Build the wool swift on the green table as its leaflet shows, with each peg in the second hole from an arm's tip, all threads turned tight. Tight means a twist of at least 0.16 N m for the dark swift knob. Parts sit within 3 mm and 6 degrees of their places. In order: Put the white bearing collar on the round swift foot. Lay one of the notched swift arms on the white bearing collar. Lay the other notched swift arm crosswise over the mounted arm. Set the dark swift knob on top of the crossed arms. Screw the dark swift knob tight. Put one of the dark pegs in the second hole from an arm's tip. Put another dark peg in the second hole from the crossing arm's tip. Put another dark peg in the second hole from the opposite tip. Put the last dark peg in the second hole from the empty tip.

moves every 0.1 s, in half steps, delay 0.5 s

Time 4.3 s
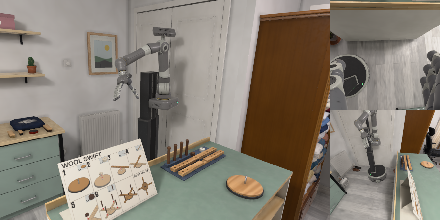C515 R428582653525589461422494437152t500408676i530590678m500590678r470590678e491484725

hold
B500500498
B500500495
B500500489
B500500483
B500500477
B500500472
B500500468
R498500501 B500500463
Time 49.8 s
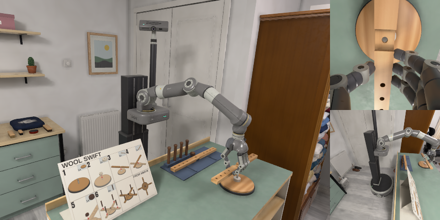C515 R599645509499600500570500428030t500470675i530523678m500523678r470523677e545550586

hold
R501502498501500498500
R500508494502500493500
R500516494
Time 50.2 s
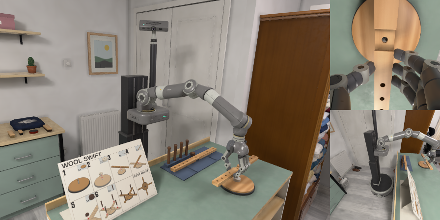C515 R600648509500600500570500428030t500470675i530523678m500523678r470523677e545551586

R499520498
R502520499
R500518500
R498510499501500498500
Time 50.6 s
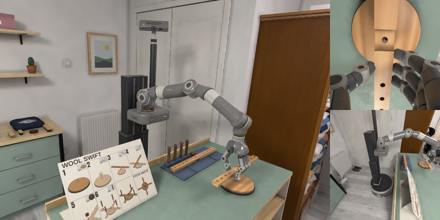C515 R600648508501600500570499428030t500470675i530523678m500523678r470523677e544551585

R498504501
hold
hold
hold
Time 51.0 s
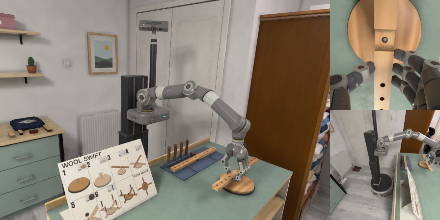C515 R600653507502600500570498429030t500470675i530523678m500523678r470523677e544554584

R500498500498500501500
hold
R500502500
R500506500i500486494m500489496
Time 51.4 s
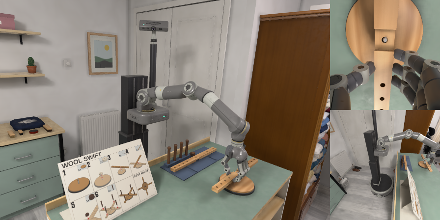C515 R600654507503600501570498428030t500470675i530523678m500523678r470523677e544554584

R500510500
R500510500
hold
hold
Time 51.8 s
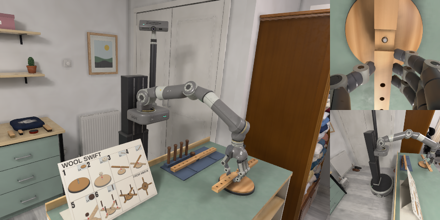C515 R600654507503600500570498429030t500470675i530523678m500523678r470523677e545553584

hold
hold
R500504500
R500510500500500500500
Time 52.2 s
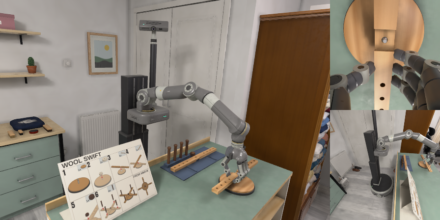C515 R600656507503600500570498429030t500469675i530523678m500523678r470523677e545555584

R500514500501500502500
R502512501499500502500t500516495i500490496m500492497r500491497
R500508500t500505499i500496499m500497499r500497499
Rt500499500i500501500m500501500r500501500
R498502501t500498500i500502500m500502500r500502500
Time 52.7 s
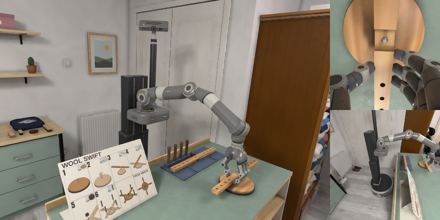C515 R600657507503600500570498428030t500469675i530523678m500523678r470523677e545556584

Rt500497500i500503500m500503500r500503500
Rt500496500i500504500m500504500r500504500
R500500500
Rt500499500i500506500m500506500r500505500
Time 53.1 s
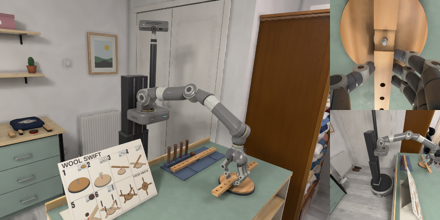C515 R600659507501600499570498428031t500469675i530523678m500523678r470523678e545557584

Rt500501500r500504500
R500490500r500504500
R500476500i500501500m500501500r500501500
R499460502499506498500t500501500i500498500m500498500r500499500e503474518
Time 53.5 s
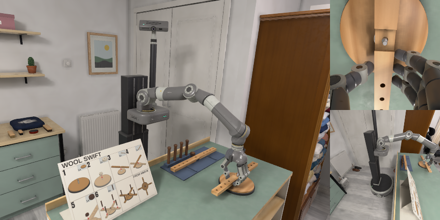C515 R600660507501600499570498428038t500465675i530527678m500527678r470527678e545557584

R498452507497516497500i500499500m500499500r500499500e505458530
R497454520494524493500t500503500i500498500m500499500r500499500
R490464530493530492500t500501500i500501500
R486476537495532489500t500502500i500499500m500499500r500499500
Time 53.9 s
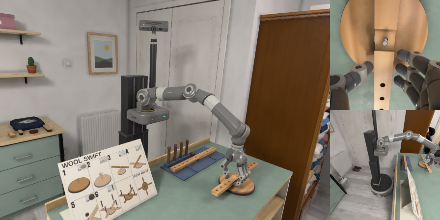C515 R600658507501600499570498429043t500465675i530532678m500532678r470532678e545556584

R485488542495532489500t500500501i500501500m500501500r500500501
R485496540495532491500m500501500
R487498539495532491500m500501500
R486500537497532488500
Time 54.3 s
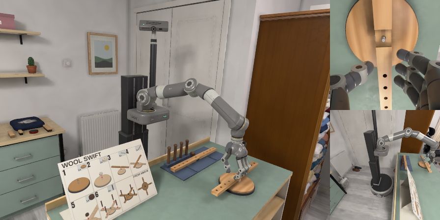C515 R600649510505600495559493419041t500467675i530530678m500531678r470531678e546543593

R485500536499532488500r500500499
R485502534499532488500
R485504534499532488500
R485502534500532487500
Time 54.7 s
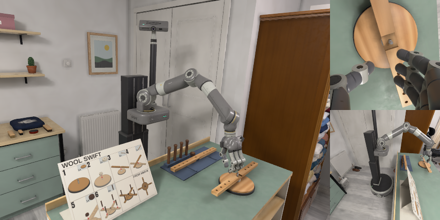C515 R596646519512599489536485408041t500467676i530531678m500531678r470531679e546531605

R485502534502532487500e496480535
R486502531502532487500e497482532
R489502533503532489500
R486502531505532488500
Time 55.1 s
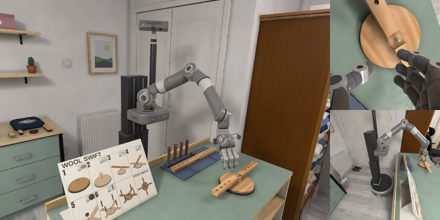C515 R594646526517597484513482403041t500467676i530531678m500531678r470531678e545526612

R486502531507532488500
R488500531507532488500
R486502531507532490500
R486500531507532490500
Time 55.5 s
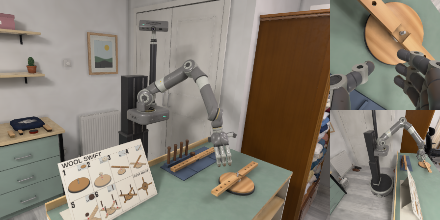C515 R590647534523595479483483403041t500467676i530531678m500531678r470531678e543519620

R488500529507532490500
R488500529509532489500
R488500531512532490500
R488500529510530493500
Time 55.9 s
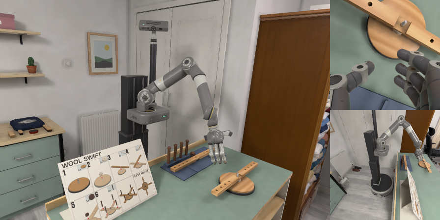C515 R587647541527594477457490410041t500467676i530531678m500531678r470531678e541515625

R488500531510530493500
R488498529512532492500
R488498529512532492500
R488500529513532494500
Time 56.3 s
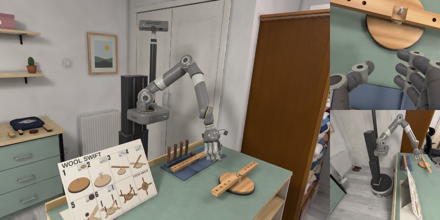C515 R585647548529593476436501424041t500467676i530531678m500531678r470531678e539512629

R488498531513532496500
R488498531514530498500
R490498530514530498500
R489496528514532498500
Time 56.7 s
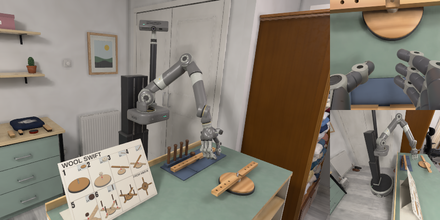C515 R582647554529593477419511442041t500467676i530531678m500531678r470531678e538510634

R490496530514532498500e504506534
R488496531515532500500
R488498531515532502500
R490496530513532502500
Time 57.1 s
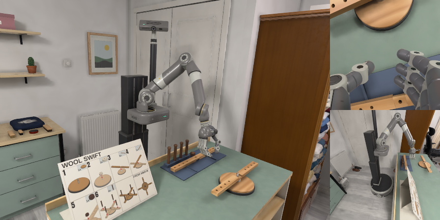C515 R579647561527594480408519465041t500467676i530531678m500531678r470531678e537510640

R490496530513532502500
R491496532514532504500
R491496532512532507500
R491496534512532507500
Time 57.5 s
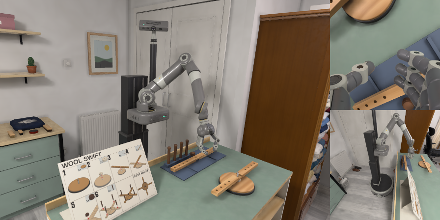C515 R577646568524596484403523492041t500467676i530531678m500531678r470531678e538511647

R490496536512532507500
R490498536510532507500
R492500538510532507500
R493502540510532507500
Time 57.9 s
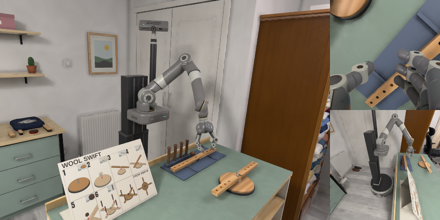C515 R575645574519598488403520516041t500467676i530531678m500531678r470531678e538512652

R491508540509532510500
R494522537507530510500
R498536528507530510500
R500538515504520507500
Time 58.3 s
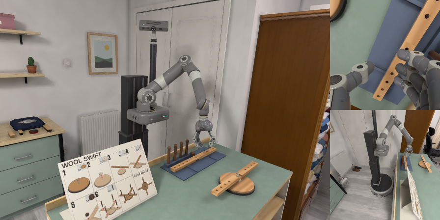C515 R572644584511599494411512544041t500467676i530531678m500531678r470531678e539515663

R499532502501508504500
R498518501
R500504500502500499500
R500500500
